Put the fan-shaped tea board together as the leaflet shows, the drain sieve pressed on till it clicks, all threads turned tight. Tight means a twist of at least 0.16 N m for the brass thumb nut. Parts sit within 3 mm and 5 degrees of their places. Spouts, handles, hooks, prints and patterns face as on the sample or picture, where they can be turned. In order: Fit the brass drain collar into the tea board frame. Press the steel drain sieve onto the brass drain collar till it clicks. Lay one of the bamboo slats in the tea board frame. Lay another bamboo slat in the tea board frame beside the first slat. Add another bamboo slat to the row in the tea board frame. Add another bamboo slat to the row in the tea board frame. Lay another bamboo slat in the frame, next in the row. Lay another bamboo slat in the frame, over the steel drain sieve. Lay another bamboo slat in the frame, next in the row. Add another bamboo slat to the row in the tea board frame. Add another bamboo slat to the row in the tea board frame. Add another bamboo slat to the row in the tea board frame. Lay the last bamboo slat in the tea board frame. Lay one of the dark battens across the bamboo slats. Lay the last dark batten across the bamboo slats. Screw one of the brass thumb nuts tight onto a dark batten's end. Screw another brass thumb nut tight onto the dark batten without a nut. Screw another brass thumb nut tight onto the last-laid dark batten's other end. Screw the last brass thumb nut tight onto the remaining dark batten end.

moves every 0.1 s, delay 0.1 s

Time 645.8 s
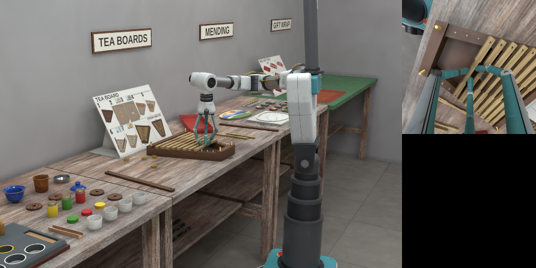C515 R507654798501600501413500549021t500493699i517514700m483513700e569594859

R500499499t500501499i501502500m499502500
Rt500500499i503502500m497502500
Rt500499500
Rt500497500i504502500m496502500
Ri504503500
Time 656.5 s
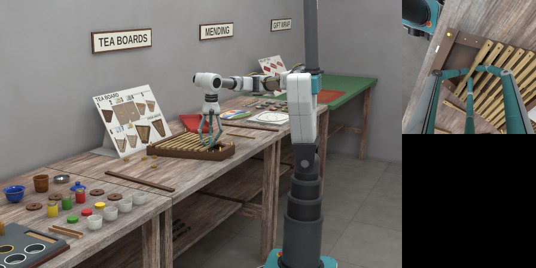C515 R512654795500600500413500549021t500495699i518514700m482514700e571595859

Rt500501500i500500501m500500501
Rt500500499i501501500m499501500
R500499499t500500499i502501500m498501500
Rt500498499i503501499m497501499
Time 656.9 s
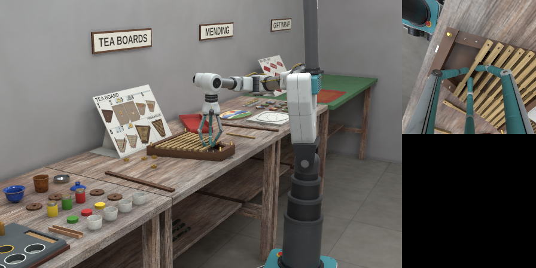C515 R512654795500600500413500549023t500493699i518515701m482515701e571595859

Rt500498500i503502500m497502500
Rt500497500i503502500m496503500
Ri503503500
Ri503503500m496503500
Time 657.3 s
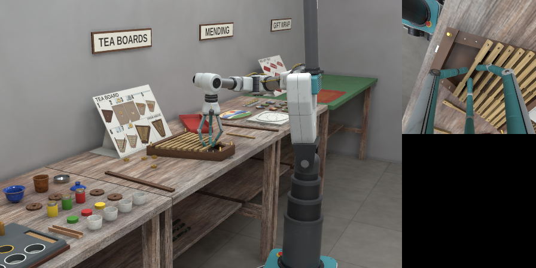C515 R512654795500600500413500549027t500491699i520515700m480515700e571595859

Ri503503500m497504500
Ri503504501
Rm498504501
Rt500499500i503504501m498504501
R499494500t500493500i502502500m498503500
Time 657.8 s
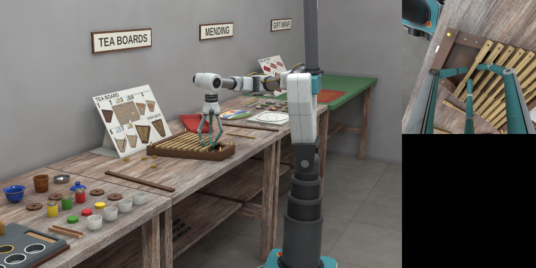C515 R512654795500600500413500549031t500489699i523516700m477516700e571595859

R500486501t500492500i502501500m498501500
R505478510500506500500i502500500
R513474524500515500500i500498500m500498500
R522476540500524500500t500499501i497496500m502497500
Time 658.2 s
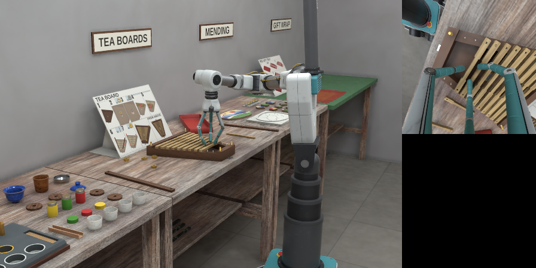C515 R513650797500600500414500552039t500481699i525516700m475516700e571593860

R528482551500530500500i495496500m504496500
R531490557501534500500i495497499m505496499
R532495559501535500500i496497500m504497500
R533497559501535500500i497498500m504498500
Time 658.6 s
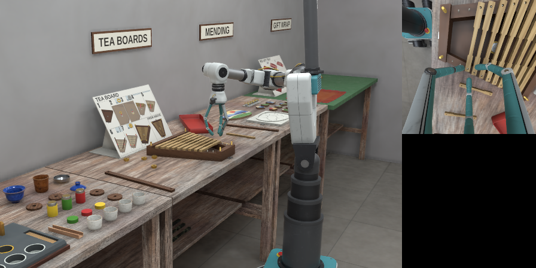C515 R521645814500600500437500578031t500480700i520512700m480512699e587589867

R533498560500535500500
R532498560500535500500
R532499560500535499500
R532498560501535499500
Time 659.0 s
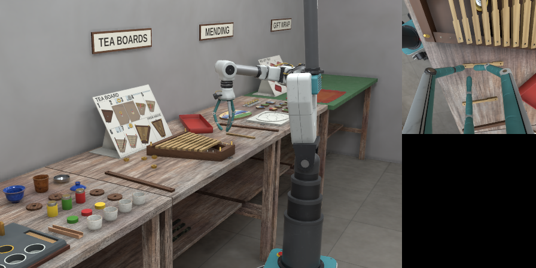C515 R531644835500600499473500596027t500480700i518510700m483510700e609584872

R532499560501535500500
R532500560501535500500
R532502560501535500500
R531507557500534500500
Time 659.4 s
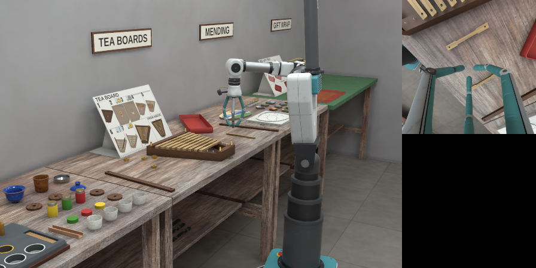C515 R542645856500600500514500599027t500480700i518510700m483510700e627578871

R529513553501532500500
R523520542501524500500
R516526529501514500500
R509526516
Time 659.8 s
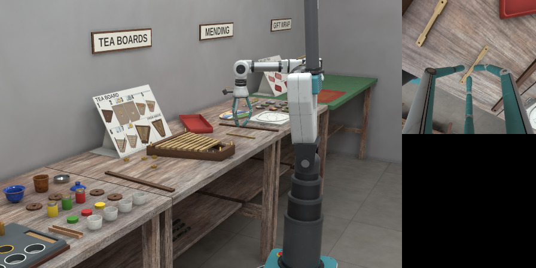C515 R551651874500600500548500588027t500480700i518510700m483510700e640573869

R504521506
R502513501
hold
hold
